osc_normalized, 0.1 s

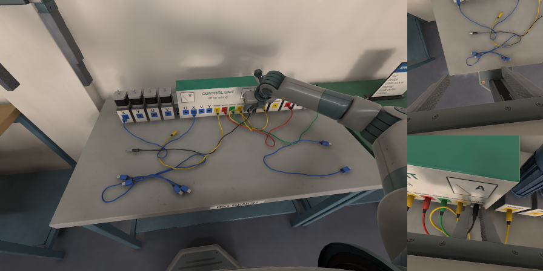R 753 -313 52, 51 0 -86, 0 -100 0, 22. L 455 256 423, 0 0 -100, 0 -100 0, 128. Base. Camera 133 -9 591, 65 -8 -75, -12 -99 0

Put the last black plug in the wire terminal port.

[-0.034, 0.003, 0.064, 0.000, 0.000, 0.000, 0.65, 0.000, 0.000, 0.000, 0.000, 0.000, 0.000, -1.00, 0.000, 0.000, 0.000]
